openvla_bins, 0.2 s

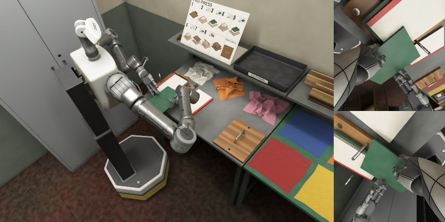R 21 -133 1528, -68 -53 50, 5 65 76, 24, tips 30 104 101, 28 161 97, 6 128 133, -19 163 96. L -68 -186 1594, 67 48 -56, -14 -66 -74, 23, tips 30 -105 101, 29 -160 98, 6 -128 133, -19 -161 100. Base. Camera 2050, -14 -64 -76

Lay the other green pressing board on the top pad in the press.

143 140 118 122 131 123 53 128 128 128 128 127 129 128 128 128 127 131 124 129 127 128 123 130 126 52 128 128 128 129 129 129 128 128 128 127 127 127 128 128 128
